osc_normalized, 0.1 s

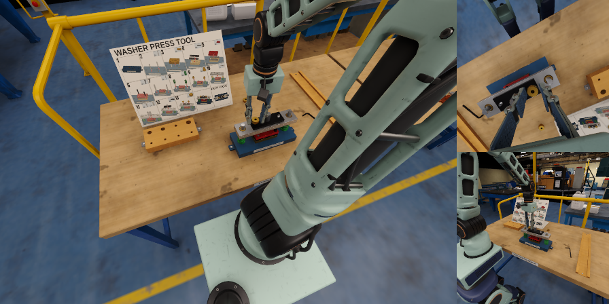R 367 -127 150, 0 0 -100, 20 98 0, 34. Base. Camera -15 112 625, 50 -18 -85, -34 -94 0

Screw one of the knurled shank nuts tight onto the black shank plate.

[0.000, 0.004, 0.005, -0.003, 0.003, 0.173, 0.50, 0.000, 0.000, 0.000]
